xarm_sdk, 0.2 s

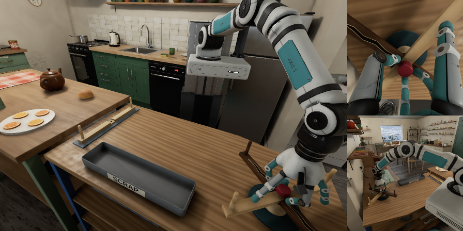R 703 235 88, 0 0 -100, -99 -13 0, 43, tips 0 -30 146, 101 -32 139, 17 24 146, -17 23 146, -96 -31 141. Camera 1040 -64 510, -85 -10 -52, -15 99 4
arm.set_servo_cartesian([702.5, 235.3, 87.8, 179.7, 0.1, -82.3])
arm.set_gripper_position(229)
arm.move_thumb(0.0, -29.8, 145.8)
arm.move_index(101.2, -32.5, 139.2)
arm.move_middle(17.4, 24.3, 145.7)
arm.move_ring(-16.7, 22.6, 145.6)
arm.move_little(-95.8, -30.9, 141.2)

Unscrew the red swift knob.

arm.set_servo_cartesian([702.4, 235.4, 87.8, 179.7, 0.0, -84.4])
arm.set_gripper_position(258)
arm.move_thumb(0.0, -32.4, 146.1)
arm.move_index(110.5, -35.9, 131.2)
arm.move_middle(19.0, 26.6, 146.2)
arm.move_ring(-18.2, 24.9, 146.4)
arm.move_little(-109.1, -35.0, 132.8)
